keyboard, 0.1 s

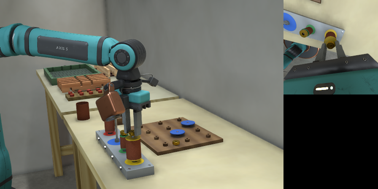R -47 389 1149, 0 100 1, 76 1 -65, 30. Camera 517, -1 24 97, 100 5 0

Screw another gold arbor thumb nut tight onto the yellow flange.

> a1 w1 q12
